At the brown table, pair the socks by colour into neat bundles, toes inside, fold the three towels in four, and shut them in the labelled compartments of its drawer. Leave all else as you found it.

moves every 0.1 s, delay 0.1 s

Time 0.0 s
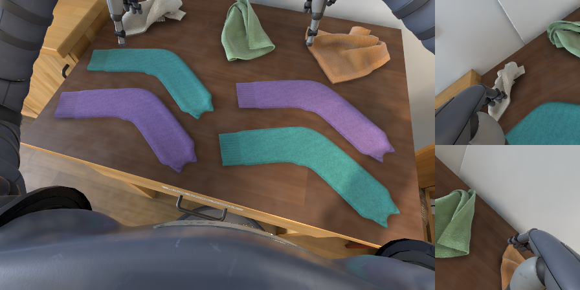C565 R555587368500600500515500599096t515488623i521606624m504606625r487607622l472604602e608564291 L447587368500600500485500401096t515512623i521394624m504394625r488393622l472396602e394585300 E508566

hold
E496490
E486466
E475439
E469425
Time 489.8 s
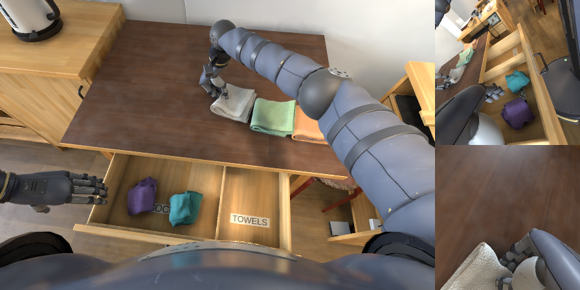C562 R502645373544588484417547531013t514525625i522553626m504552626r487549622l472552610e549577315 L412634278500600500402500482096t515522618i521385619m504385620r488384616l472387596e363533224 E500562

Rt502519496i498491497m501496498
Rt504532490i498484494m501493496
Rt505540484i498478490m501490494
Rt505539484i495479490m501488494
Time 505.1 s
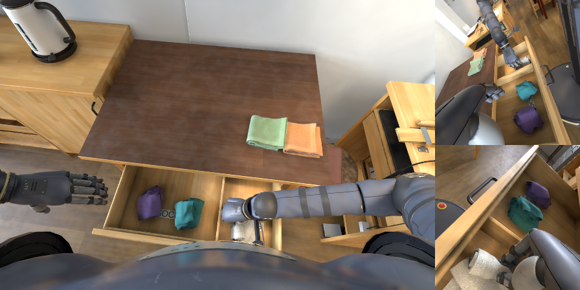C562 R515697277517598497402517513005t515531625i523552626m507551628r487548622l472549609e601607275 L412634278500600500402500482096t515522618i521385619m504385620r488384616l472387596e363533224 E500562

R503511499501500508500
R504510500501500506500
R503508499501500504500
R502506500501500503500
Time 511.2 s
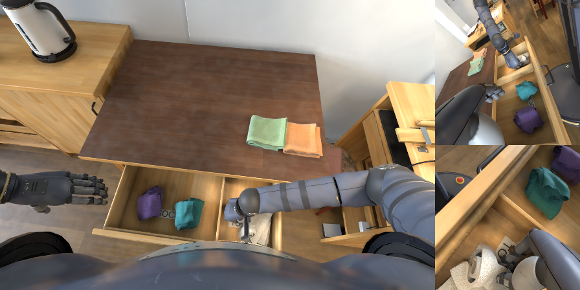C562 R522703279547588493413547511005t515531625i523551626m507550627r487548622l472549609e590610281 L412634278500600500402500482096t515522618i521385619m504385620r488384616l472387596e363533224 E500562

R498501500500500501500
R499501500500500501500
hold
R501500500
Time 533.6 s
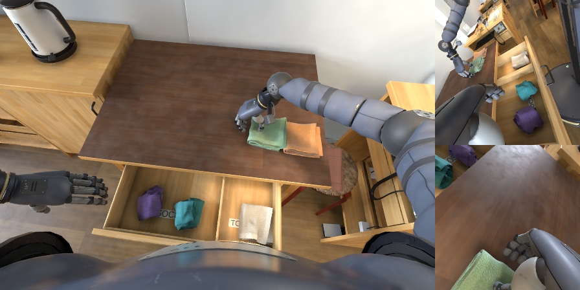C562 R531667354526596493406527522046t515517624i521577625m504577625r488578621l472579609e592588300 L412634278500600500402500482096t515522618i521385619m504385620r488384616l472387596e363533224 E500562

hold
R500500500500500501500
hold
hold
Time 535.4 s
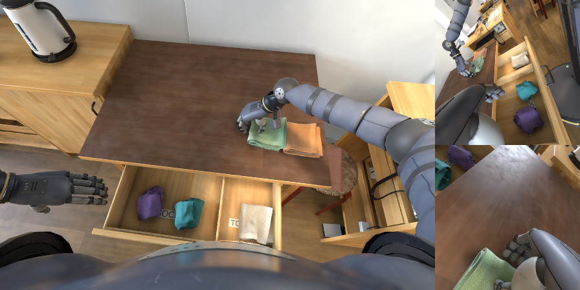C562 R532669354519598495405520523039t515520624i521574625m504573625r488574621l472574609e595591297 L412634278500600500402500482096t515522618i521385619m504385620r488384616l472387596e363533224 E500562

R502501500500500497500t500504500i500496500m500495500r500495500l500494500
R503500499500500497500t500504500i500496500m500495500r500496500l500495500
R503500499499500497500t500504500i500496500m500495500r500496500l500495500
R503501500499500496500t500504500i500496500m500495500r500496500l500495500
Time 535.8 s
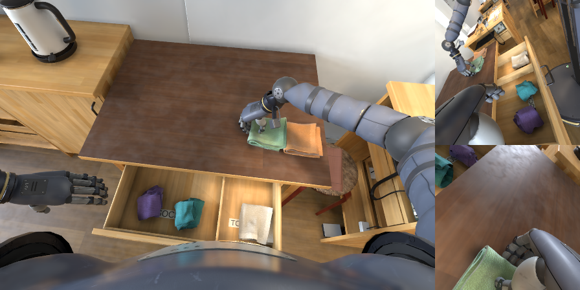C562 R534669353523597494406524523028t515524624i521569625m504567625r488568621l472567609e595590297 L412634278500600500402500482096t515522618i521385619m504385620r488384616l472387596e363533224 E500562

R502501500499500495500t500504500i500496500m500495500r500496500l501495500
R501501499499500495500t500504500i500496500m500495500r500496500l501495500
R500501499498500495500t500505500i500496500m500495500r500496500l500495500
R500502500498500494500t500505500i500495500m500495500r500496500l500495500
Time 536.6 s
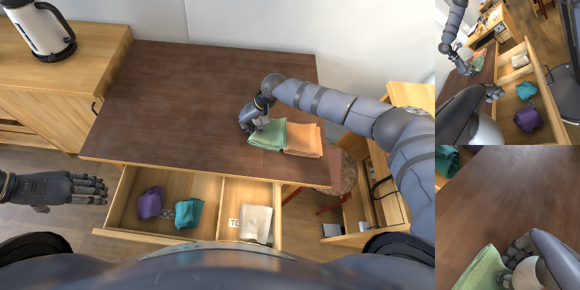C562 R535670353542590490412543521011t515531626i521558626m504555626r488557621l472554609e587588303 L412634278500600500402500482096t515522618i521385619m504385620r488384616l472387596e363533224 E500562

R501502500499500496500t500504498i500494499m500493499r500495500l500495500
R501502500499500498500t500504498i500493499m500493499r500495500
Ri500493499m500498499r500495500
Ri500494499r500495500
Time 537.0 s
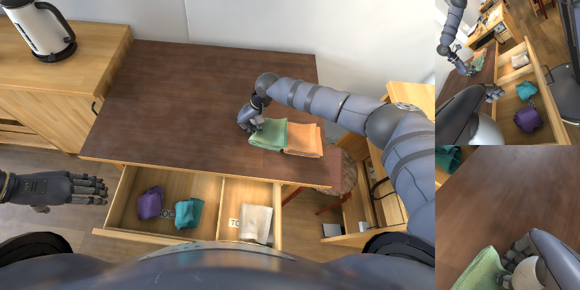C562 R535670353546588489414547521009t515528626i521554626m503551626r488551622l472549609e585588304 L412634278500600500402500482096t515522618i521385619m504385620r488384616l472387596e363533224 E500562

Ri500494499
Rt501519495i499493497m501494498
Rt503532489i498486494m501490496
Rt504541482i498482491m501487494
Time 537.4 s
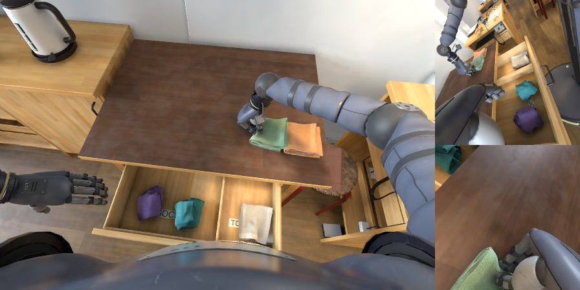C562 R535670353546588489414547521007t515528626i521550625m504550626r487548622l472549609e585588304 L412634278500600500402500482096t515522618i521385619m504385620r488384616l472387596e363533224 E500562

Rt505542482
Ri499482491
hold
hold
R500499499
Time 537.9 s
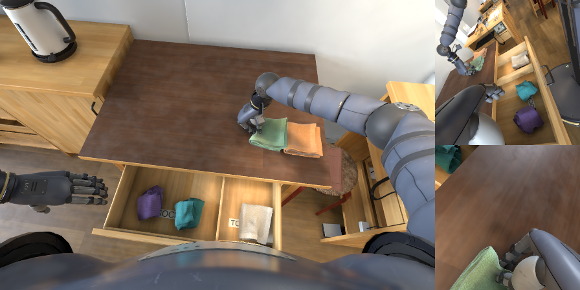C562 R535670353546588489414547521005t516531626i523551626m508550626r487548622l472549609e585588304 L412634278500600500402500482096t515522618i521385619m504385620r488384616l472387596e363533224 E500562

R500496499500500500500e502494502
R500492500500500499500
R500488500500500498500m497487493
R500487500499500498500
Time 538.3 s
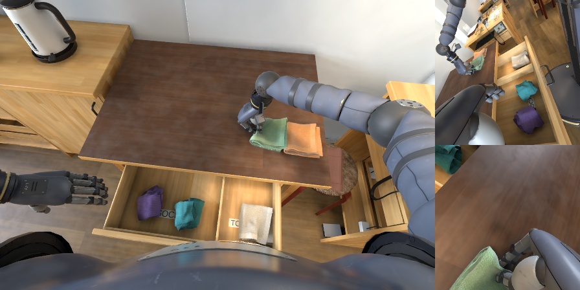C562 R535669353547588489415548521005t517531626i523551626m508550627r487548622l472549609e586586304 L412634278500600500402500482096t515522618i521385619m504385620r488384616l472387596e363533224 E500562

R500487500499500498500i496480491
R500487500t504540482
R500487500499500498500i496479490
R500489500499500498500i497478490
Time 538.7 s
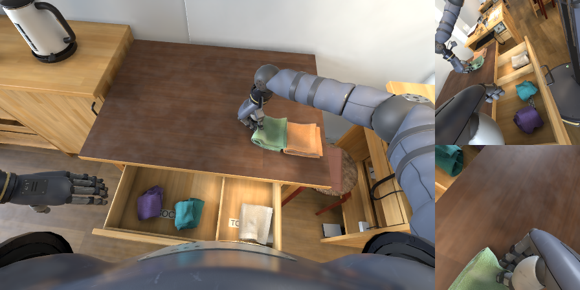C562 R535663353549586488416550520004t515531625i522552626m503550626r488548622l472549609e587583305 L412634278500600500402500482096t515522618i521385619m504385620r488384616l472387596e363533224 E500562

R500490500500500498500
R500492500
R500495500
R500498500499500499500t505541481
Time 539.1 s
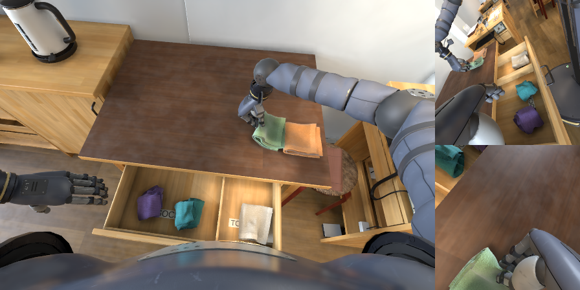C562 R535658353551585488417552520004t515531626i521551626m503550626r488548622l472549609e587581306 L412634278500600500402500482096t515522618i521385619m504385620r488384616l472387596e363533224 E500562

hold
R500500500500500500500
hold
hold
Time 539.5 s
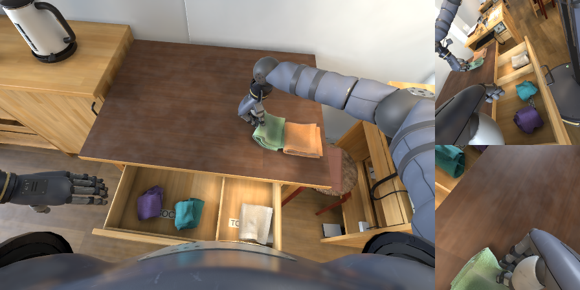C562 R535658353551585487418553520004t515531626i521551626m503550626r488548622l472549609e587581306 L412634278500600500402500482096t515522618i521385619m504385620r488384616l472387596e363533224 E500562

R500497500
R500493500
R500489500
R500487500500500499500
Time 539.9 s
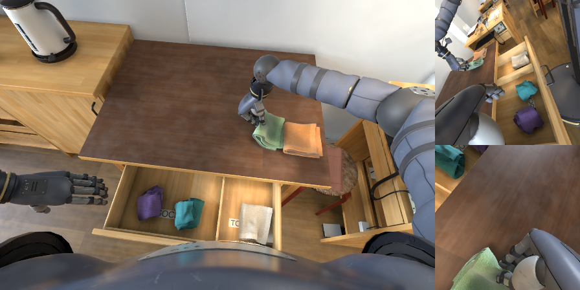C562 R535656353551585487417553520004t515531626i521551626m503550626r488548622l472549609e587580307 L412634278500600500402500482096t515522618i521385619m504385620r488384616l472387596e363533224 E500562

R500485500
R499485500
R499485500
R499485500
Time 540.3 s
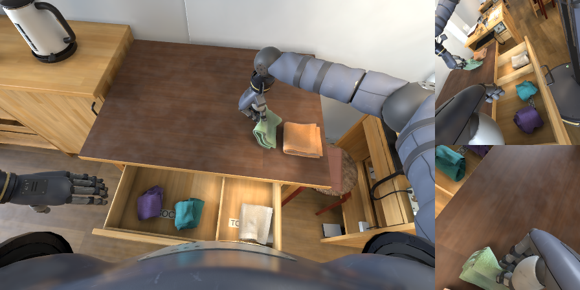C562 R535649353552584487418554520004t515531626i521551626m503550626r488548622l472549609e588578307 L412634278500600500402500482096t515522618i521385619m504385620r488384616l472387596e363533224 E500562

R500487500500500499500
R500489500
R500492500
R500494500
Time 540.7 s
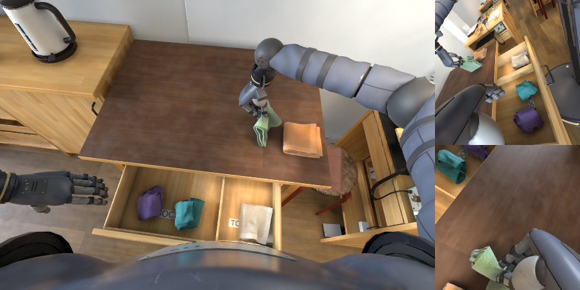C562 R535644353553584487418554520004t515531626i521550626m503549626r488548622l472549609e589575308 L412634278500600500402500482096t515522618i521385619m504385620r488384616l472387596e363533224 E500562

hold
hold
hold
R500500500
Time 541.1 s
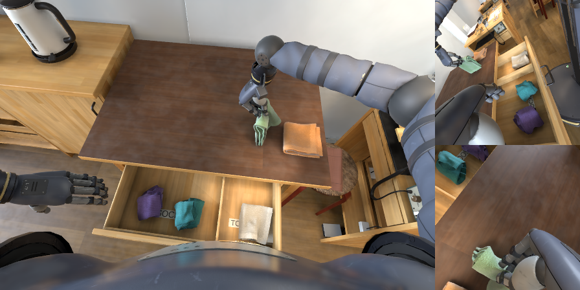C562 R535643353553584487418554520004t515531626i521550626m503549626r488548622l472549609e590575308 L412634278500600500402500482096t515522618i521385619m504385620r488384616l472387596e363533224 E500562

hold
hold
hold
hold
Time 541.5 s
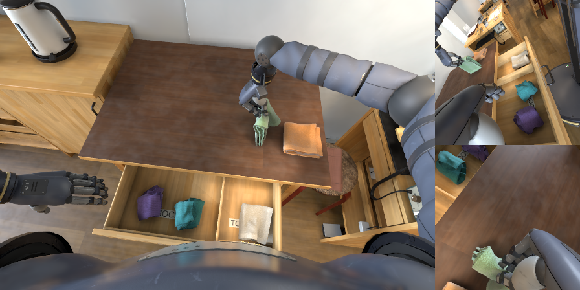C562 R535643353553584487418554520004t515531626i521550626m503549626r488548622l472549609e589575308 L412634278500600500402500482096t515522618i521385619m504385620r488384616l472387596e363533224 E500562

hold
hold
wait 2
R500499499
R499497495
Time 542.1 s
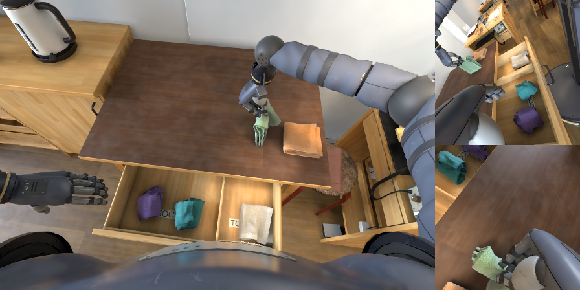C562 R535643353553584487418554520004t515531626i521550626m503549626r488548622l472549609e589575308 L412634278500600500402500482096t515522618i521385619m504385620r488384616l472387596e363533224 E500562

R499494489499500499500
R498490483499500498500e507493499
R497487478500500498500e508491499
R496488475500499498500
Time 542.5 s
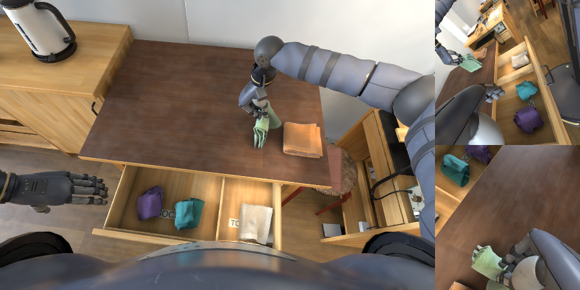C562 R534640349554583487419555519004t515531626i521550626m503549626r488548622l472549609e591573307 L412634278500600500402500482096t515522618i521385619m504385620r488384616l472387596e363533224 E500562

R497491474
R497496473499500499500
R497499473499500499500
R496500473499499499500
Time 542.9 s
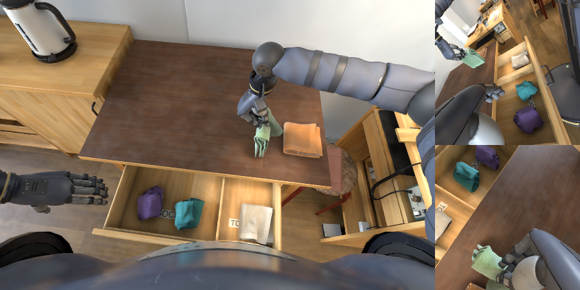C562 R533636337556582487420557519004t515531626i521550626m503549626r488547622l472549609e595572306 L412635278500600500402500482096t515522618i521385619m504385620r488384616l472387596e363533224 E500562

R496500473499499499500
R497500472
R497500472500499499500
R496500472
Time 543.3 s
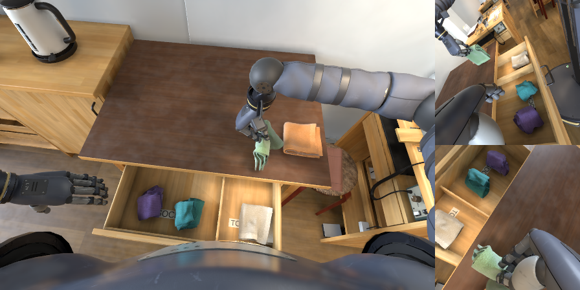C562 R531636323557581488420558517004t515531626i521550626m503549626r488547622l472549609e598574303 L412635278500600500402500482096t515522618i521385619m504385620r488384616l472387596e363533224 E500562

R496500473499499499500e502501499
R497500473e501500500
R498500473499499499500
R498500472
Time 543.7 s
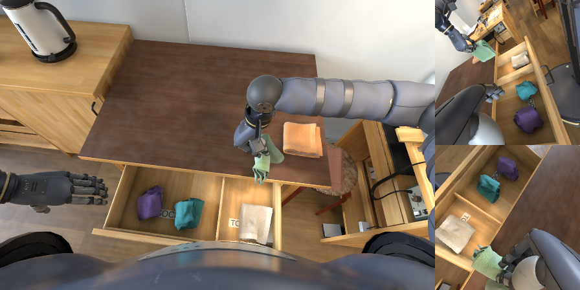C562 R529636313558581488421559516004t515531626i521550626m503549626r488547622l472549609e599574303 L412634278500600500402500482096t515522618i521385619m504385620r488384616l472387596e363533224 E500562

R498501472500499499500
R499501472500499499500
R500501472499499499500
R501503473499498499500
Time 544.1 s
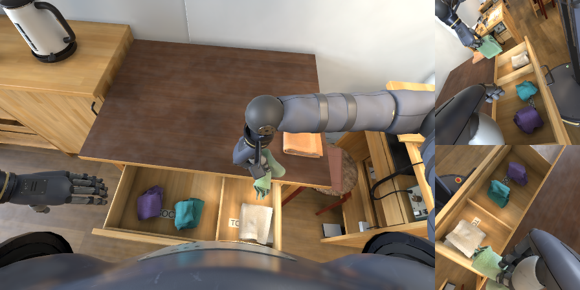C562 R529636300559580489421560514004t515531626i521550626m503549626r488547622l472549609e599576302 L412634278500600500402500482096t515522618i521385619m504385620r488384616l472387596e363533224 E500562

R502506473500498499500
R503509474500499499500
R504511475499499498500
R505513476499498498500
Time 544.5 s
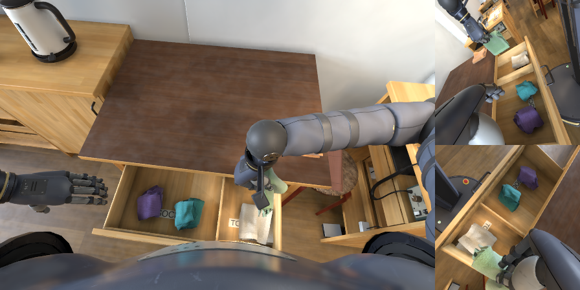C562 R530639288560579490422561512004t515531626i521550626m503549626r488547622l472549609e599580300 L412634278500600500402500482096t515522618i521385619m504385620r488384616l472387596e363533224 E500562

R506516478
R507519481500499499500
R507521485
R507523489500500499500
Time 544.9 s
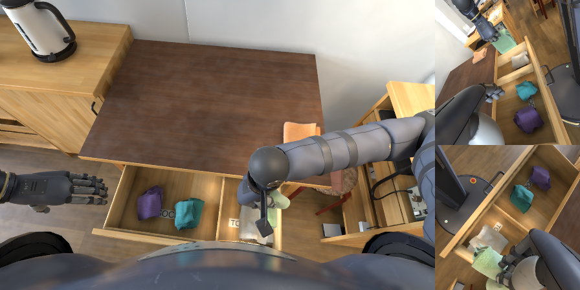C562 R532646279562578491423563510004t516530626i521550626m503549626r488547622l472549609e599585297 L412634278500600500402500482096t515522618i521385619m504385620r488384616l472387596e363533224 E500562

R507525491500500498500e502508493
R506523494e501506494
R504520497e502506495
R504515498
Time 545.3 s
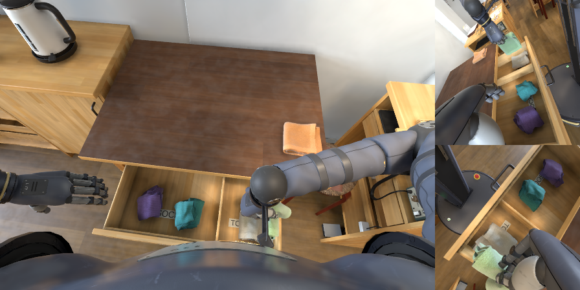C562 R535657275563577491424564510004t516530626i521550626m503549626r488547622l472549609e600590294 L412635278500600500402500482096t515522618i521385619m504385620r488384616l472387596e363533224 E500562

R503510500
R501505500
hold
R500500500
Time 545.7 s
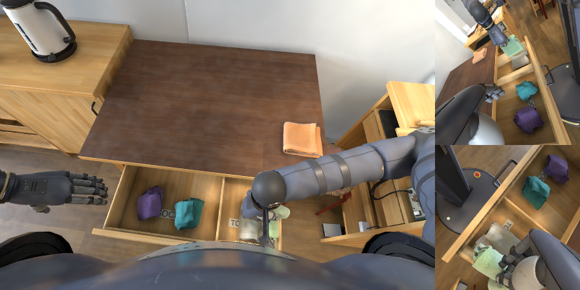C562 R536661274563577491424564510004t516530626i521550626m503549626r488547622l472549609e601591292 L412634278500600500402500482096t515522618i521385619m504385620r488384616l472387596e363533224 E500562

hold
hold
hold
hold
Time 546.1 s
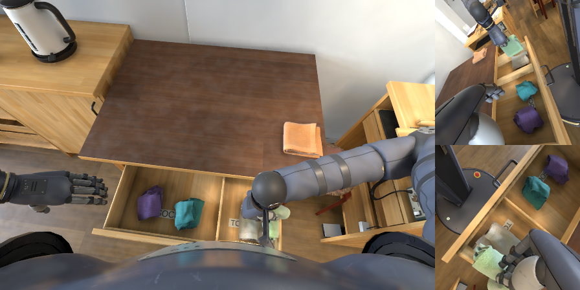C562 R536662274563577491424564510004t516530626i521550626m503549626r488547622l472549609e601591292 L412634278500600500402500482096t515522618i521385619m504385620r488384616l472387596e363533224 E500562

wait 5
R501502500
R502505500
R504508499
R505510499
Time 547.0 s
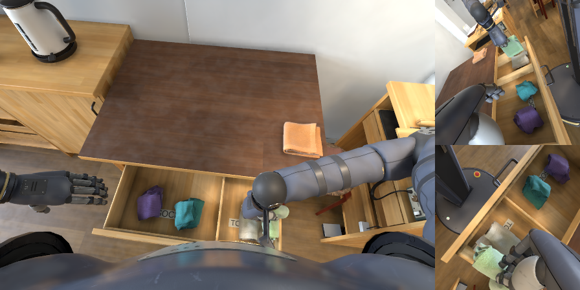C562 R537663274563577491424564510004t516530626i521550626m503549626r488547622l472549609e601591292 L412634278500600500402500482096t515522618i521385619m504385620r488384616l472387596e363533224 E500562

R506511499
R505511499
R504510499
R503508499
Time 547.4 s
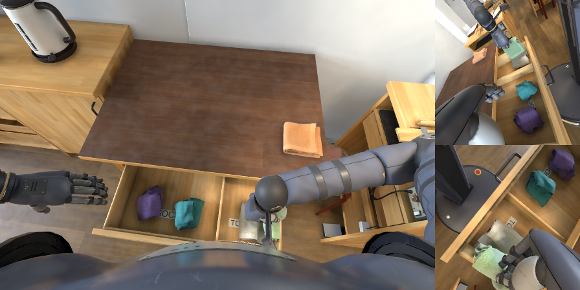C562 R539668274563577491424564510004t516530626i521550626m503549626r488547622l472549609e602592290 L412634278500600500402500482096t515522618i521385619m504385620r488384616l472387596e363533224 E500562

R503506500
R502505500
R499504500
R496503500
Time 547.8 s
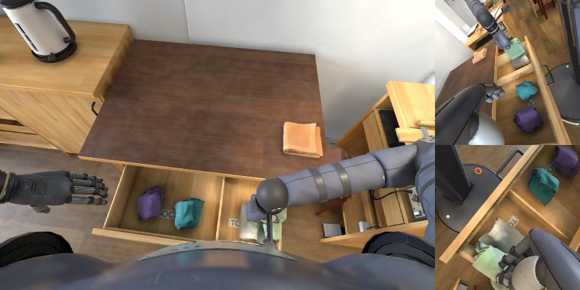C562 R540671274563577491424564510004t516530626i521550626m503549626r488547622l472549609e603593289 L412634278500600500402500482096t515522618i521385619m504385620r488384616l472387596e363533224 E500562

R492504501
R490506501
R490507501
R490507501
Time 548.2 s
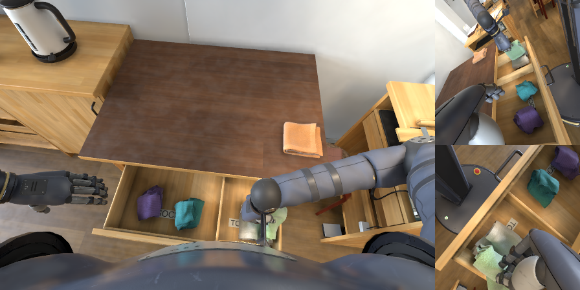C562 R537673274563577491424564510004t516530626i521550626m503549626r488547622l472549609e600595289 L412634278500600500402500482096t515522618i521385619m504385620r488384616l472387596e363533224 E500562

R491507501
R491507501
R492508502
R492508501
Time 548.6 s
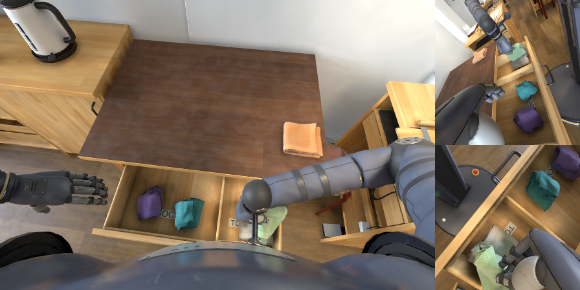C562 R532676275563577491424564510004t516530626i521550626m503549626r488547622l472549609e596598290 L412634278500600500402500482096t515522618i521385619m504385620r488384616l472387596e363533224 E500562

R492509501
R492509501
R494508501500500501500
R495507501
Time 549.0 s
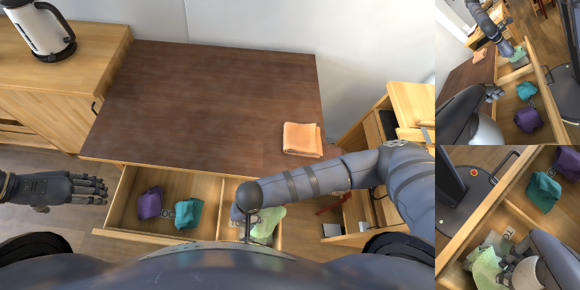C562 R529680275563577491424564510004t516530626i521550626m503549626r488547622l472549609e592600291 L412634278500600500402500482096t515522618i521385619m504385620r488384616l472387596e363533224 E500562

R496505500
R497504500
hold
hold
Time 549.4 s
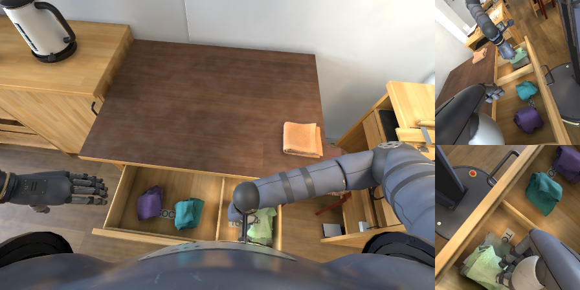C562 R527683275563577491423563510004t516530626i521550626m503549626r488547622l472549609e590602290 L412634278500600500402500482096t515522618i521385619m504385620r488384616l472387596e363533224 E500562

hold
R499501500
R497504500500500501500
R495506501e495501502
R494507501501500501500
R493508501
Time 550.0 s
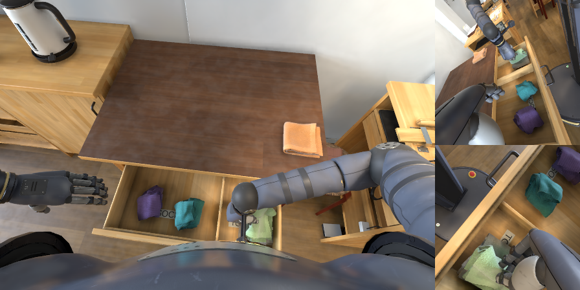C562 R526684275562578491423563510004t516530626i521550626m503549626r488547622l472549609e589602291 L412634278500600500402500482096t515522618i521385619m504385620r488384616l472387596e363533224 E500562

R494509500500500501500
R494508501500500502500
R494508501500500502500
R495509501500500502500
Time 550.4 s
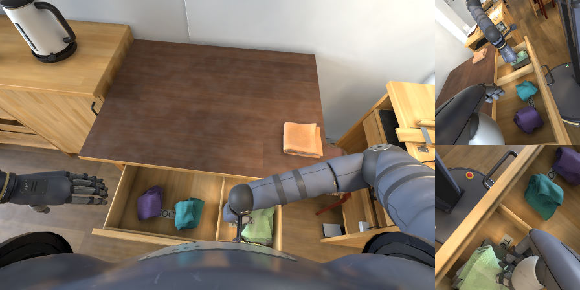C562 R523688276560579492421561510004t516531626i521550626m503549626r488547622l472549609e586604290 L412634278500600500402500482096t515522618i521385619m504385620r488384616l472387596e363533224 E500562

R494509500501500503500
R495508501501500503500
R495508501500500504500
R496509500500500504500
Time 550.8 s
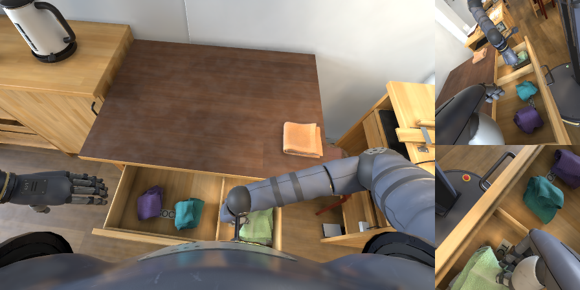C562 R520692276557582492419558511004t516531626i521550626m503549626r488547622l472549609e585606289 L412634278500600500402500482096t515522618i521385619m504385620r488384616l472387596e363533224 E500562

R497509500501500504500
R497509500501500504500
R498508501501500503500
R499505500500500503500t504541481
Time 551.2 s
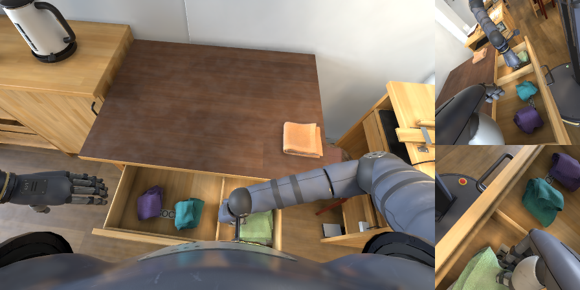C562 R518696276552585493416553511004t516531626i521551626m503549626r488547622l472549609e585607287 L412634278500600500402500482096t515522618i521385619m504385620r488384616l472387596e363533224 E500562

R500504500
R500502500500500501500
hold
R500500500
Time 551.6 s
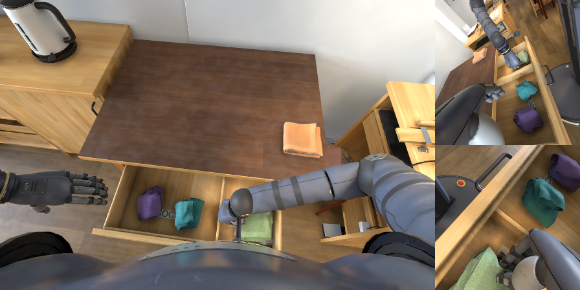C562 R518698277550586493414550511004t516531626i521551626m503549626r488547622l472549609e586608286 L412634278500600500402500482096t515522618i521385619m504385620r488384616l472387596e363533224 E500562

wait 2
R501499500501500503500
R501498500501500506500t503531487i498489495m502496496r499506501l498506501
R501499499501500508500t500509496i500507500m500514501r499514501l498515502
R501499500501500509500t499489500i500521500m501521500r499522500l500526500
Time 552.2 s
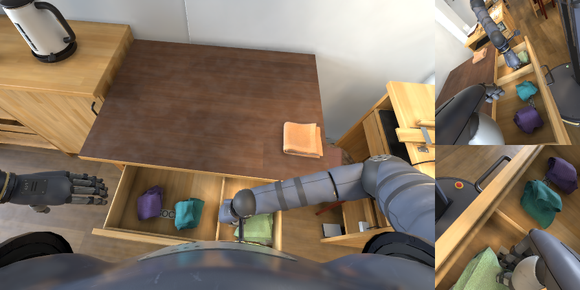C562 R518698277546589494412546512005t516532625i521552626m503550627r487549622l472550609e589607285 L412634278500600500402500482096t515522618i521385619m504385620r488384616l472387596e363533224 E500562

R501498500501500509500t499483500i500521499m500517499r500522499
R501498500501500509500t500481500i500518498m501513498r501514499l502511499
R501498500501500509500t500493499i500506499r501507500l501505499
R500497500501500509500m500506500e512495495
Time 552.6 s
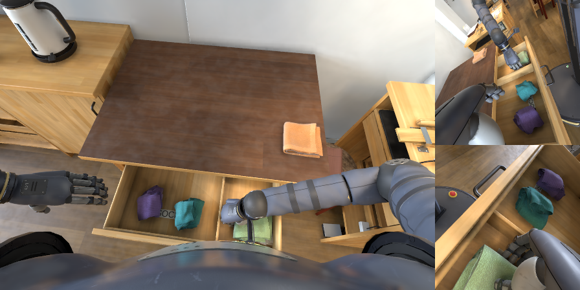C562 R518697277532595495406532512042t515517624i521577625m504572625r487575622l472575610e597605281 L412634278500600500402500482096t515522618i521385619m504385620r488384616l472387596e363533224 E500562

R499497500501500508500t500502500m500505500
R499497500501500507500i500499500m500505500l500501500
R500497499501500506500m500501500
R500496500501500505500m500499500
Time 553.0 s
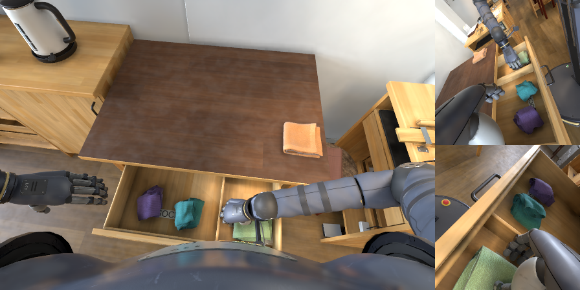C562 R518696277522598497403522513043t515518624i521576625m504577625r487576622l472577609e600604279 L412634278500600500402500482096t515522618i521385619m504385620r488384616l472387596e363533224 E500562

R500495500501500504500m500498500
R500494500
R499491500500500501500
R498489501
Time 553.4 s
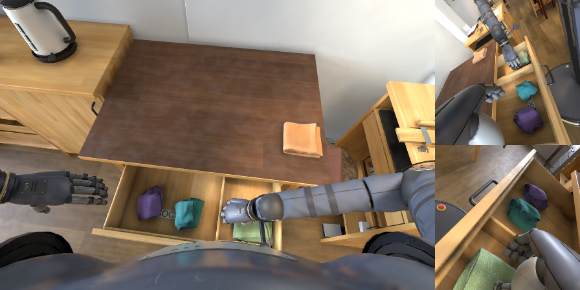C562 R517694277516599498402516513042t515518624i521576625m504576625r487576622l472578609e603603278 L412634278500600500402500482096t515522618i521385619m504385620r488384616l472387596e363533224 E500562

R498486501500500499500
R498484500499500498500
R499482500499500498500
R499481500500500498500
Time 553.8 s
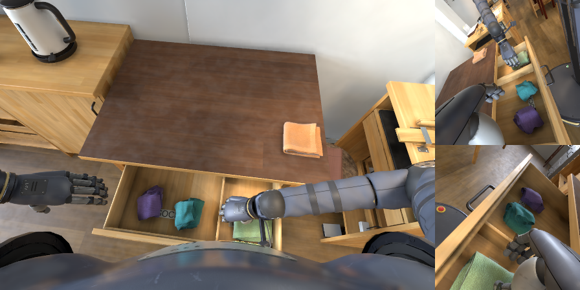C562 R516688277517599498402517513042t515518624i521576625m504576625r487576622l472578609e604601279 L412634278500600500402500482096t515522618i521385619m504385620r488384616l472387596e363533224 E500562

R500481500500500497500
R502483499
R502486500e502492506
R502490500e502493505
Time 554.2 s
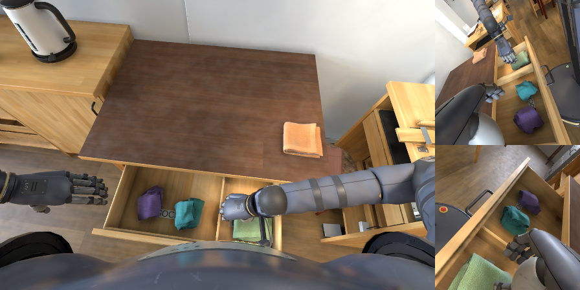C562 R517680277520598497403520513042t515518624i521576625m504576625r487576622l472578609e605598281 L412634278500600500402500482096t515522618i521385619m504385620r488384616l472387596e363533224 E500562

R502495500e501496502
R501499500500500499500
hold
hold
